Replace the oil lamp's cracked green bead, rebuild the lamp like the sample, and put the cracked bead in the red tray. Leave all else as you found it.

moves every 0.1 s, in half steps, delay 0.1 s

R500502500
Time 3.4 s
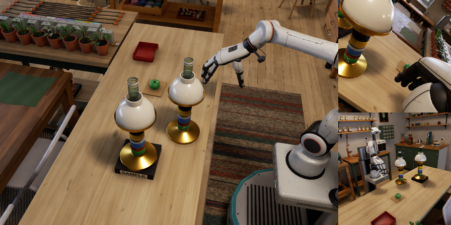C545 R562720521499600500402499518136t521485675i530648677m506649678r482650673l460647646e668655446

hold
Ri501500500m501500500r500485502l500497502
Ri503500500m502500500r501441491l502469509
Ri503500500m503500500r502417458l509424494
Rr503432425l510415454
Rr502470436l506447436
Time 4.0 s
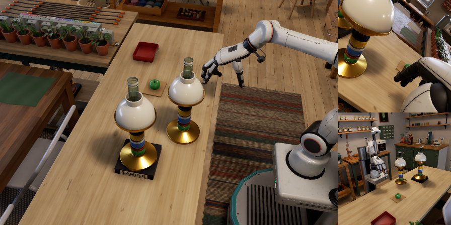C545 R562720521499600501402499518136t521485675i533648677m509649678r484562628l468568637e668655446

Rl501486452
Rr501500492l500501482
Rr501500497l501500495
R502498500l501500497
R502488500e500486500
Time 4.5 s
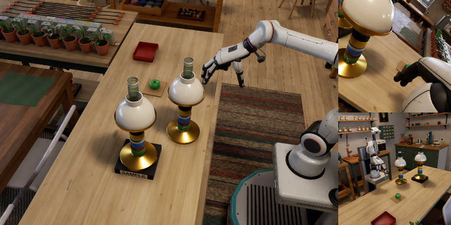C545 R563720521499600501402499518136t521484675i533648677m509649678r486557594l470554588e668655446

R500472500l501501498e500468500
R500460500e500458500
R500452500l500501499e500458500
R500452500l500501499e500460500
R500458500l500501499e500460500
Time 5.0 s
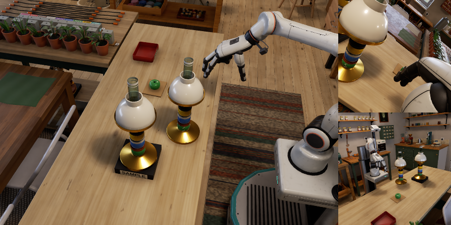C545 R563708521499600501402499518136t521484675i533648677m509649678r486557594l470555586e668645446

R500462500e500460500
R500464500e500460500
R500462500e500460500
R502464500e500460500
R502464500e500458500
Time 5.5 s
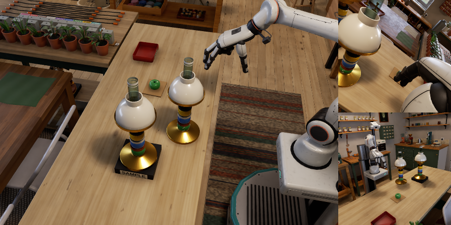C545 R563697521500600501402499518136t521484675i533648677m509649678r486557594l470556585e668634446

R500462500e500458500
R500466500e500458500
R500480500e500464500
R500494500
Ri501500500
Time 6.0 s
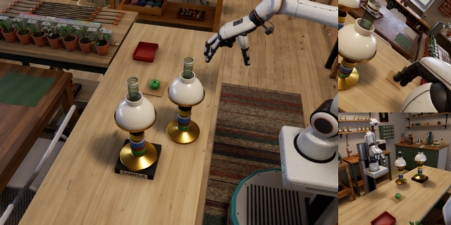C545 R562690521500600501402499518136t521484675i533648677m509649678r486557594l470556585e668625446

hold
hold
hold
B500499500
B503492500
B508480500
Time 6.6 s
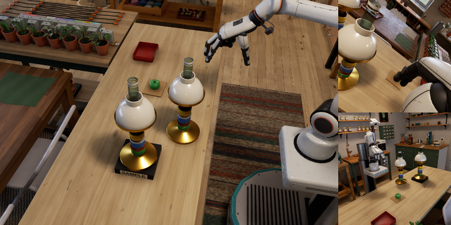C545 R562690521499600501402499518136t521484675i534648677m509649678r486557594l470556585e668625447

B514467500
B518457500
B521449500
R500502502 B522445500
B522445500
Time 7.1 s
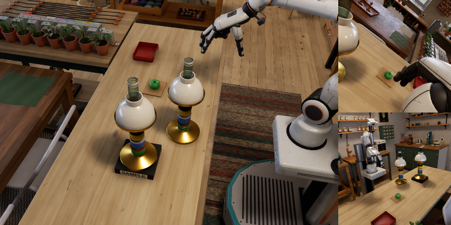C545 R558690544499600501402499518136t521484675i534648677m509649678r486557594l470556585e663625473

B522447500
B519454500
B515464500
B510476500
B505488500
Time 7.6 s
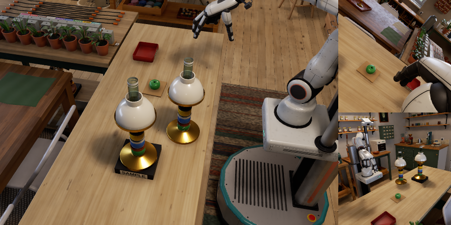C545 R552690571500600500402500518136t521484675i534648677m509649678r486557594l470556585e657625497

hold
hold
hold
hold
R500480498t500501500i500497501m500499500
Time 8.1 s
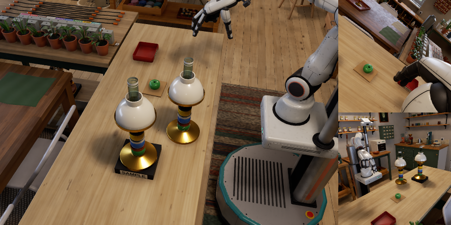C545 R552690572499600501402499518136t521484675i534648677m509649678r486557594l470556585e657625497

R497456492t500506501i500490501m500493500
R491434477t500511501i500486501m500488500
R484426460t500515501i500489500m500488500
R475432437500492500500t500513500i500490499m500488500
R469450419500486500500t500512500i500489500m500488500
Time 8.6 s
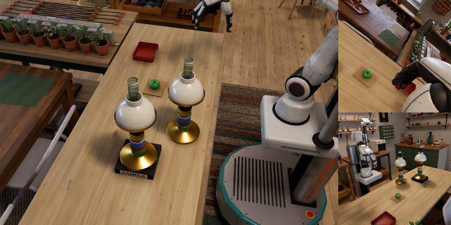C545 R549675565499600501401499517114t522499677i534633678m509636678r486557594l470556585e660625497

R466464410498484500500t500513500i500488500m500488500
R463470406498486500500t500513500i500489500m500488500
R463474404498488500500t500504500i500495500m500495500
R463476404498488500500t500503500i500497500m500495500
R463476406498488500500m500499500
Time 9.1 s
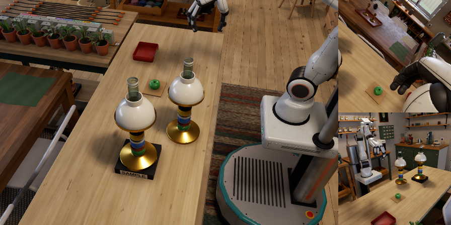C545 R539665540500600501400500504084t522514677i534618678m509620678r486557594l470556585e664626502

R463476404498486500500t500508500i500495500m500496500r500501497l500500497
R463474402498486500500t499500500i500499500m500499500r499500500l500500499
R463474404496488501500t500506500i500497500m500496500r500500499l500500499
R461474404496488503500t500498500i500502500m500499500r500500502l501500501
R461474406498488502500r500500501
